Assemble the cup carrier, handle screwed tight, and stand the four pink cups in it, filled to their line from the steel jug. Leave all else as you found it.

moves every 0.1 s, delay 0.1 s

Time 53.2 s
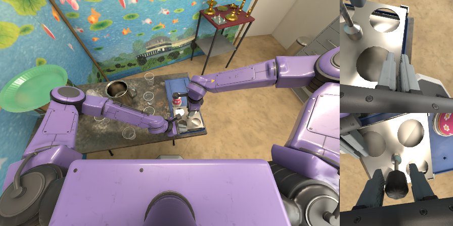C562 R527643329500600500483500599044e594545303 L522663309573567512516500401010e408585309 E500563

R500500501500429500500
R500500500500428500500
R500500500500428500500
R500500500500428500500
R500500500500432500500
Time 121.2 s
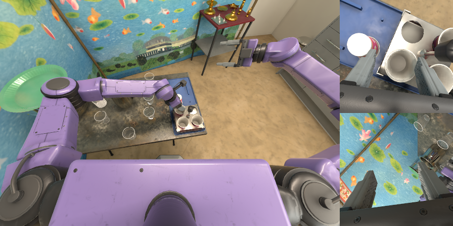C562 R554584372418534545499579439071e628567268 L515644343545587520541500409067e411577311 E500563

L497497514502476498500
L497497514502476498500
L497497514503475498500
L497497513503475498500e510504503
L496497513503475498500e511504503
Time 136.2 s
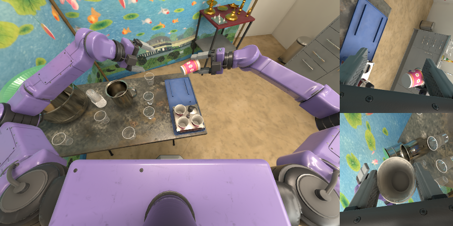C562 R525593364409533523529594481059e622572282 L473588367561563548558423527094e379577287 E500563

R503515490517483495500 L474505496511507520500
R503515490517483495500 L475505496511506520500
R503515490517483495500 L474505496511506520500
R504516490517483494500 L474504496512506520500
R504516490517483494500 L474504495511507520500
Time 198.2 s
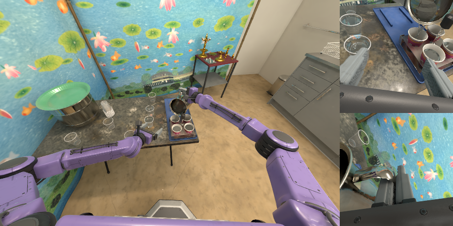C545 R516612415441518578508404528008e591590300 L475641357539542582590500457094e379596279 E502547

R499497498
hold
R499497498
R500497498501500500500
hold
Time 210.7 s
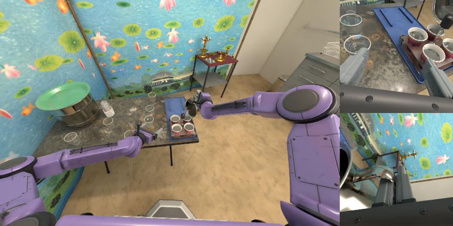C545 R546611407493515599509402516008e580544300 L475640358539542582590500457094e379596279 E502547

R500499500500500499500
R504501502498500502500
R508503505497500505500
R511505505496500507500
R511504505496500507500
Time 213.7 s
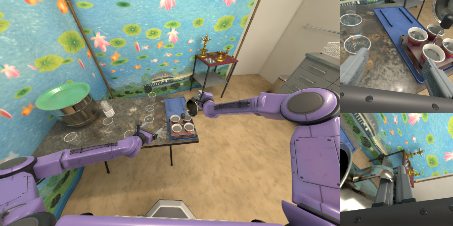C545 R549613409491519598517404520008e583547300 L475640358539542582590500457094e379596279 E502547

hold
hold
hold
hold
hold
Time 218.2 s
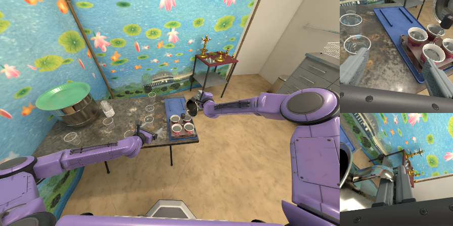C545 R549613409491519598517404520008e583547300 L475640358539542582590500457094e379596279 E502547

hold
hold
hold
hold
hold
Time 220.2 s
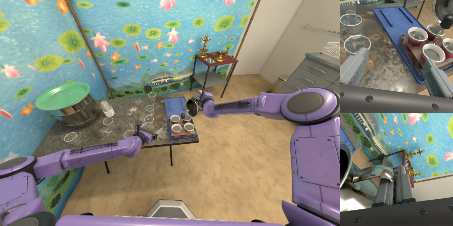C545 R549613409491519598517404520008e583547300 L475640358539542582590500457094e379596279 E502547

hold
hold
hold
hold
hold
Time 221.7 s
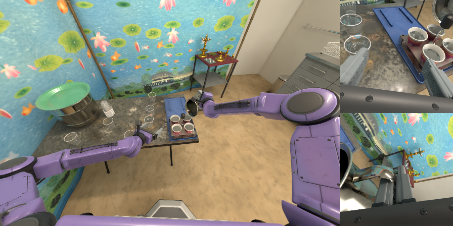C545 R549613409491519598517404520008e583547300 L475640358539542582590500457094e379596279 E502547

hold
hold
hold
hold
hold
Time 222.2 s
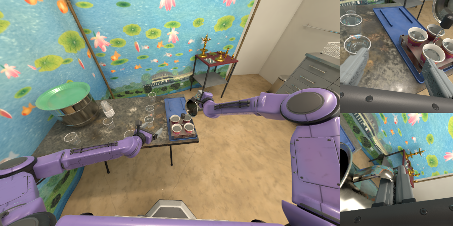C545 R549613409491519598517404520008e583547300 L475640358539542582590500457094e379596279 E502547

hold
hold
hold
hold
hold
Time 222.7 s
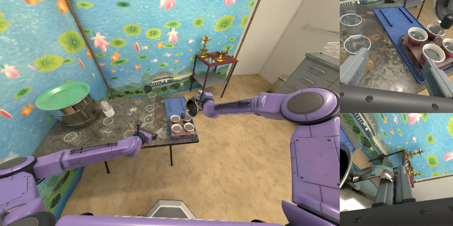C545 R549613409491519598517404520008e583547300 L475640358539542582590500457094e379596279 E502547

hold
hold
hold
hold
hold
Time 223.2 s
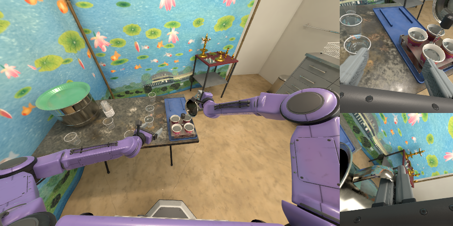C545 R549613409491519598517404520008e583547300 L475640358539542582590500457094e379596279 E502547

hold
hold
hold
hold
hold
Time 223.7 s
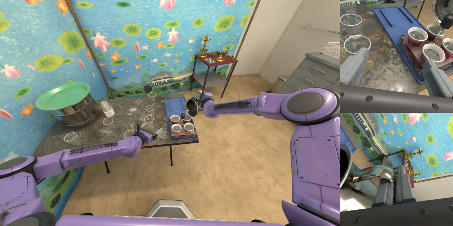C545 R549613409491519598517404520008e583547300 L475640358539542582590500457094e379596279 E502547

hold
hold
hold
hold
hold
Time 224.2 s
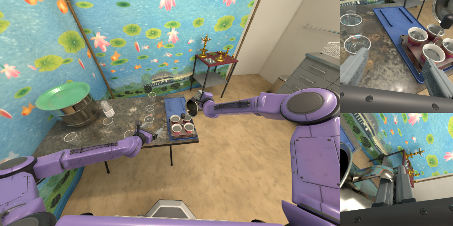C545 R549613409491519598517404520008e583547300 L475640358539542582590500457094e379596279 E502547

hold
hold
hold
hold
hold
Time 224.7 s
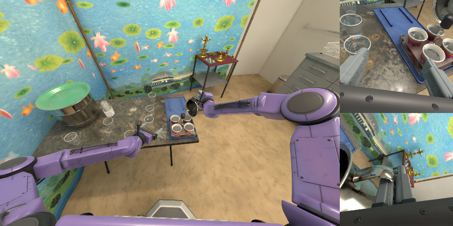C545 R549613409491519598517404520008e583547300 L475640358539542582590500457094e379596279 E502547

hold
hold
hold
hold
hold
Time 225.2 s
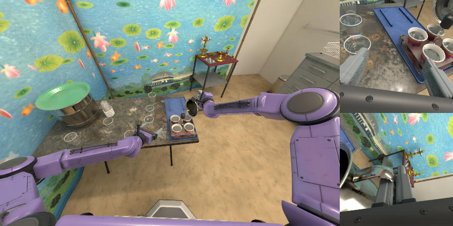C545 R549613409491519598517404520008e583547300 L475640358539542582590500457094e379596279 E502547

hold
hold
hold
hold
hold
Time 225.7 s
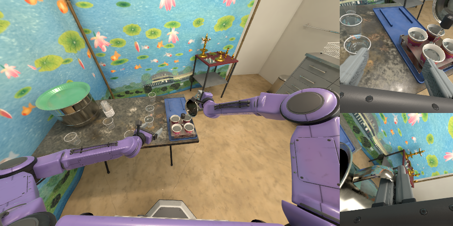C545 R549613409491519598517404520008e583547300 L475640358539542582590500457094e379596279 E502547

hold
hold
hold
hold
hold
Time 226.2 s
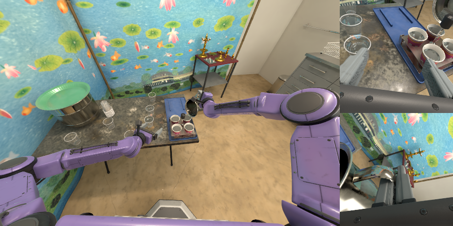C545 R549613409491519598517404520008e583547300 L475640358539542582590500457094e379596279 E502547

hold
hold
hold
hold
hold
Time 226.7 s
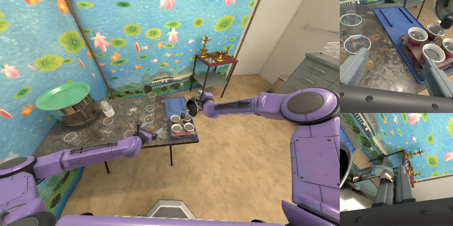C545 R549613409491519598517404520008e583547300 L475640358539542582590500457094e379596279 E502547

hold
hold
hold
hold
hold
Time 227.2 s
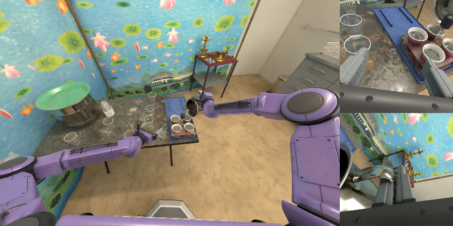C545 R549613409491519598517404520008e583547300 L475640358539542582590500457094e379596279 E502547

hold
hold
hold
R504482502497502507500 L487482500497497501500
R508467502494503514500 L474464501493495502500
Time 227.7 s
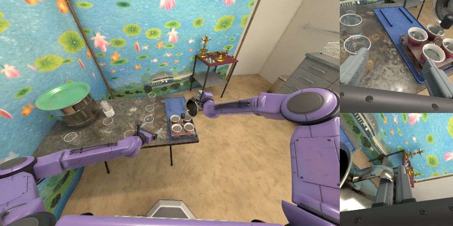C545 R549613409491519598517404520008e583547300 L475640358539542582590500457094e379596279 E502547

R511456492493504520500 L463448502491493503500
R510458476493503521500 L461444500490493503500
R509463466493503520500e528471468 L462446500490493504500
R506468463493503520500 L464449500490494504500
R504472464492504520500 L466452500490494503500
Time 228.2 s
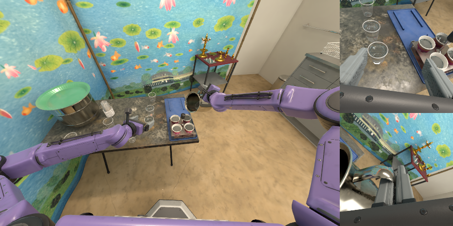C545 R553599404490526596541413528008e593538291 L462622358530553580594499465094e373582274 E502547

R502475465492504521500 L466454501491494503500
R499477467492504521500 L469457500492495503500
R497479468492504521500 L473461500493495503500
R493483469492504521500 L478469500494496502500
R491486470492504521500 L484477500495497501500
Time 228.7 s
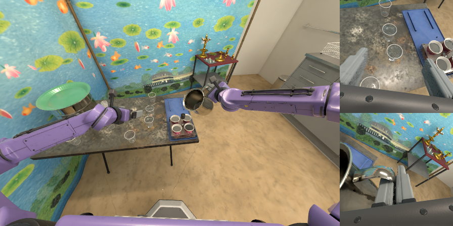C545 R553589390486534593566433535008e602530278 L448604359521563574596500473094e369574268 E502547

R488489471492504521500 L490487500
R486491473492504521500
R484494474492504521500 L498498500
R482496474492504521500
R481497475492504521500
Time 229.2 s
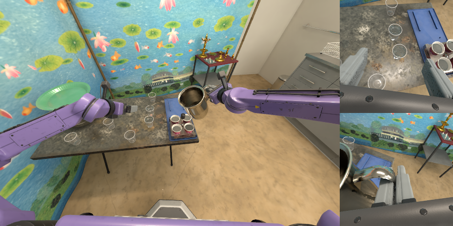C545 R548585379480539590584460537008e607528269 L444598359519567572597499475094e369572267 E502547

R481497475492504521500
R482497477492503520500
R484497479493503518500
R487498484494502515500
R490498488496502511500
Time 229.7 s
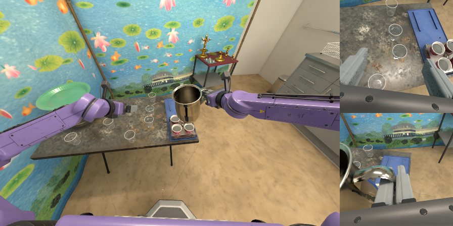C545 R541584369473542587593489535008e611531266 L444598359519567572597499475094e369572267 E502547

R494499493
Re501500498
R499499498499500502500
R500499499499500503500
hold
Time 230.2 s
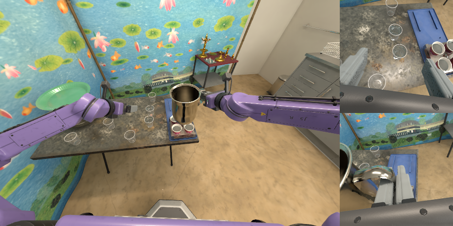C545 R538584366471542586594498533008e612532265 L444598359519567572597499475094e369572267 E502547

hold
hold
B501500501
B506500510
B515500524
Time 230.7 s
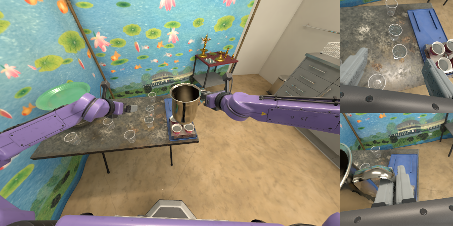C545 R538584366470542586594500533008e613532265 L444598359519567572597500475094e369572267 E502547

B526501542
R497501504 L498502503 B536502556
B543503567
R496500503 L497502502 B546503572
B547503574
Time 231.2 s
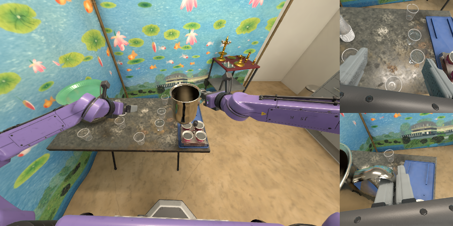C545 R538584366470542586594500533008e612532265 L444598359518567572597500476094e368572267 E502547

L498499498 B546503572
R499498497500499502500 B542503566
B535502555
R500498498 B526501540
R502497496500500501500 L502498497 B515501523
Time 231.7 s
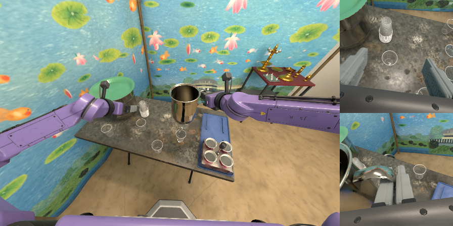C546 R538584366469542585594500534008e613532264 L443598359519567572597499475094e369572266 E502547

hold
R503497494 L503497496
hold
R501499499
hold
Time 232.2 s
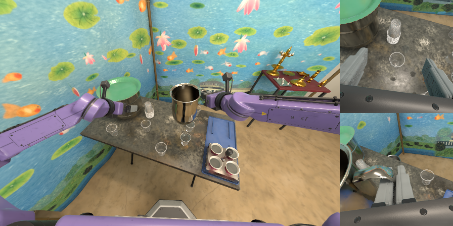C545 R538583366469542585594500534008e613532266 L444598359519567572597500475094e369572268 E502547

hold
hold
hold
hold
hold
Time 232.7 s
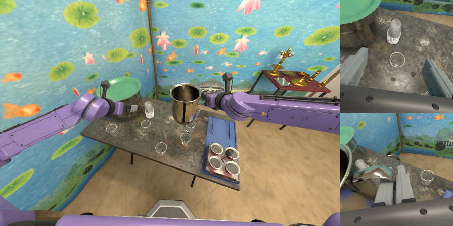C545 R538583366469542585594500534008e613532265 L444598359519567572597499475094e369572267 E502547

hold
R495503509499507502500
R489507517499514502500
R483511524499519502500
R480513526499521503500
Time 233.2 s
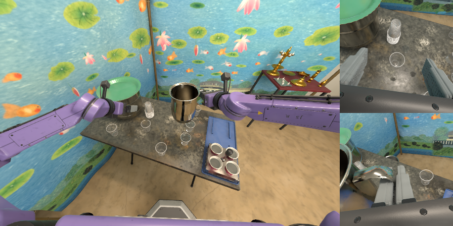C545 R537584368475542587596501528008e610531269 L444598359519567572597500475094e368572267 E502547

R479514526499521503500
R480515525500521503500
R481518524500521503500
R481522524499521503500
R481529524499521503500
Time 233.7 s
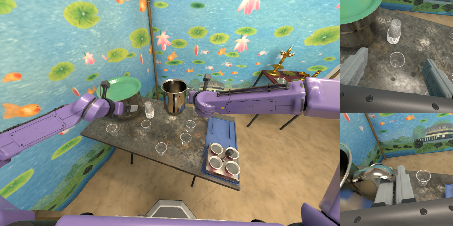C545 R530591379501542591600503497008e589528286 L444598359519567572597500475094e369572267 E502547

R481535523499520503500
R483542519500518503500
R486547515500515503500
R490552510500510502500
R493554507500507502500
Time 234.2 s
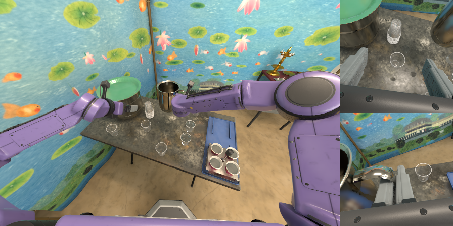C545 R523606389525544586595505470008e567537299 L444598359519567572597499475094e369572267 E502547

R496555504
R499556501
R500556499
R500556499e484536510
R500553499e485536508
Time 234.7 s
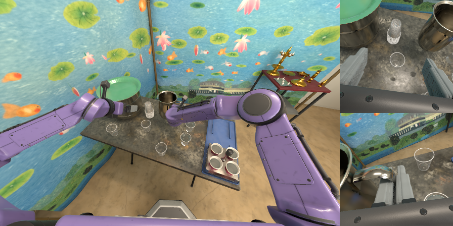C545 R521629391531544584593505463008e558552306 L444598359519567572597499475094e369572267 E502547

R500548499
R500538499
R500527499
R500517499
R500511498
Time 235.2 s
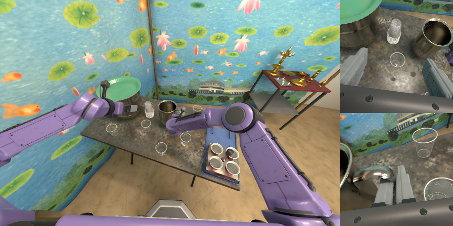C545 R521647391531544584593505464008e553565308 L444598359519567572597499475094e369572267 E502547

hold
hold
R499499500501500501500
hold
hold
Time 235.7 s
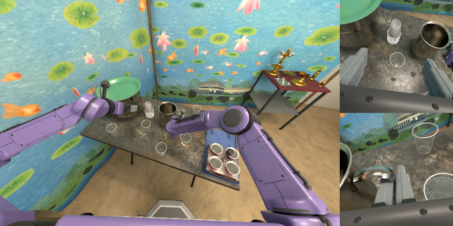C545 R521651391530544584593505464008e553567308 L444598359519567572597499475094e369572267 E502547

R500499499
hold
hold
hold
R500499500501500500529
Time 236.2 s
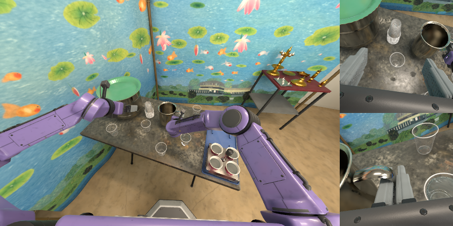C545 R521651391530544585593505464008e553568308 L444598359519567572597499475094e369572267 E502547

hold
hold
hold
R500500499499500500500
R497497493498500498500
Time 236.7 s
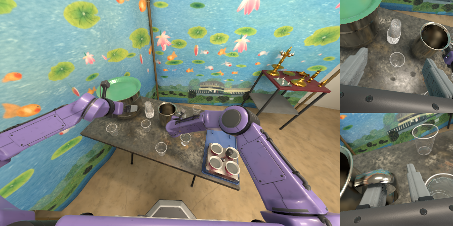C545 R521650391531543585593505464037e552568309 L444598359519567572597499475094e369572267 E502547

R494492485496501497500
R491488478495501497500
R490483475494501498500
R490477474493500500500
R491469475493500502500
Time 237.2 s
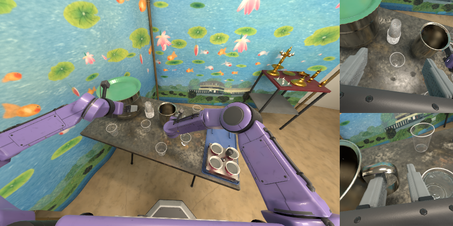C545 R519647385532547582593501463037e552563308 L444598359519567572597499475094e369572267 E502547

R491460476493500503500
R492452478492500503500
R492447479492500503500
R492446480492500503500
R493449481493500503500
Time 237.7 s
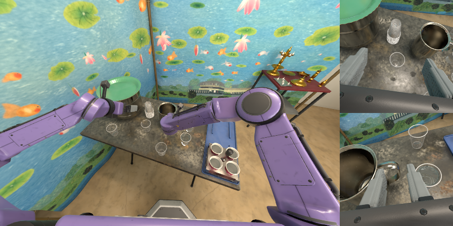C545 R515631375530556577593500463037e557548305 L444598359519567572597499475094e369572267 E502547

R494455483493501502500
R495464487495501502500
R496473491496500501500
R498484495498500501500
hold
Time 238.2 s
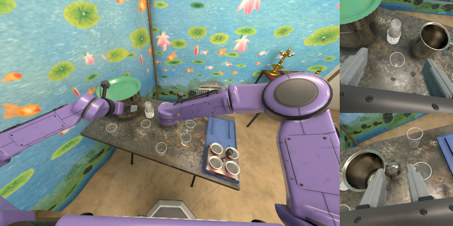C545 R512614369529563572593500463037e563537300 L444598359519567572597499475094e369572267 E502547

hold
hold
hold
hold
hold
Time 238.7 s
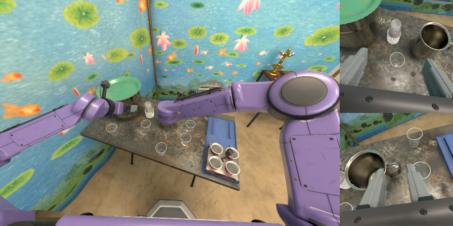C545 R512612368528564571593500463037e564536299 L444598359519567572597499475094e369572267 E502547

hold
hold
R500500501
hold
hold
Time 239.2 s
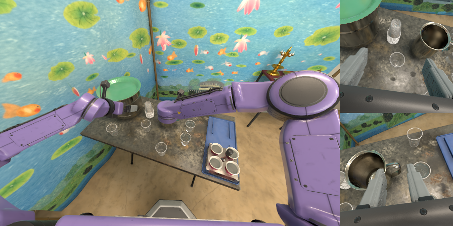C545 R512612368528564571593500463037e564536299 L444598359519567572597499475094e369572267 E502547

hold
hold
hold
hold
hold
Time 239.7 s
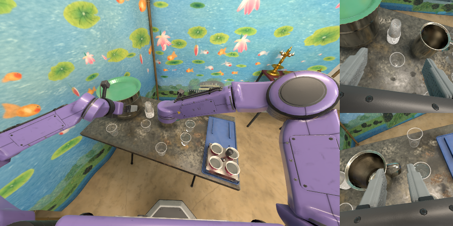C545 R512612368528564571593500463037e564536299 L444598359519567572597499475094e369572267 E502547

hold
hold
hold
hold
hold
